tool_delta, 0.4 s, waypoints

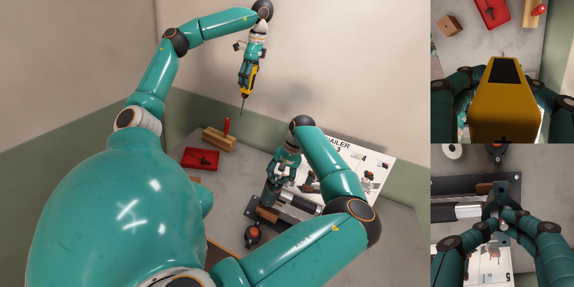R 273 544 519, -6 100 3, -88 -6 48, 3, tips 0 -12 145, 12 6 146, -12 8 147. L 152 290 778, -1 100 0, 56 0 83, 36, tips 0 28 145, 12 -25 146, -12 -25 147. Base. Camera 754, 5 61 79, 100 -8 0

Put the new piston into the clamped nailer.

R500500499500500500521t500489500i500517500m500514499 L500500499500500500485t500476492i500520493m500519494
